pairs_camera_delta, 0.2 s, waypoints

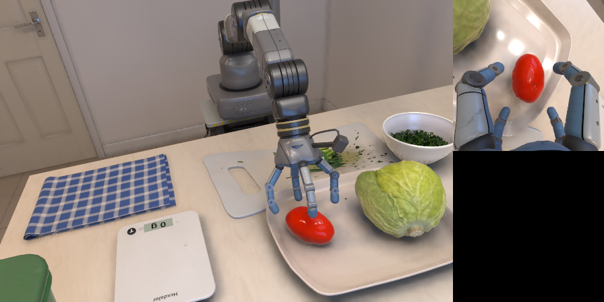R 145 96 655, 17 98 11, -98 17 1, 96, tips 0 -55 123, 55 0 123, 0 55 123, -55 0 123. Camera 521, -11 -84 -53

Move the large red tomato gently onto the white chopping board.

position x=+4 y=+19 z=+2 rotation rx=-0.1 ry=+0.0 rz=+0.0 grip=-1 thumb thumb_x=+0 thumb_y=+0 thumb_z=+0 index index_x=+0 index_y=+0 index_z=+0 middle middle_x=+0 middle_y=+0 middle_z=+0 ring ring_x=+0 ring_y=+0 ring_z=+0
